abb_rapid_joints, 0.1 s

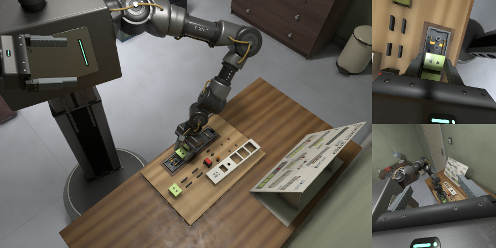R joints 103 32 -48 143 -50 -1 -37, 310 23 692, 7 95 -29, 99 -10 -8, 110. L joints 59 66 -119 116 -20 -19 -134, 304 325 63, 10 -36 -93, -96 -29 1, 54. Torso joints 887. Camera 862 21 1157, -51 29 -81, 45 89 3
T_ROB_R: MoveAbsJ [102.7,32.1,-47.8,142.9,-49.9,-0.9,-37.4], vmax, fine, tool0;
T_ROB_R: g_MoveTo 110.0;
T_ROB_L: MoveAbsJ [58.9,65.8,-118.8,115.8,-20.4,-18.9,-133.9], vmax, fine, tool0;
T_ROB_L: g_MoveTo 53.8;
Set_torso [886.6];

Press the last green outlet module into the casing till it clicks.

T_ROB_R: MoveAbsJ [102.6,32.1,-47.8,143.0,-49.9,-0.9,-37.4], vmax, fine, tool0;
T_ROB_L: MoveAbsJ [59.6,66.3,-118.6,116.8,-21.3,-19.1,-133.5], vmax, fine, tool0;
